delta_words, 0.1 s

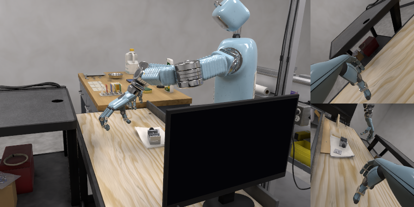R -97 466 1611, 12 99 10, -40 14 -90, 81, tips 16 40 127, 25 137 127, 6 138 127, -11 139 122, -28 141 106. L -159 433 1175, 23 97 5, 95 -24 19, 81, tips 16 -40 127, 25 -138 127, 6 -138 127, -11 -139 123, -28 -141 106. Camera 562, 1 27 96, 100 -3 0

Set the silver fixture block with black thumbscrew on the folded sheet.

done
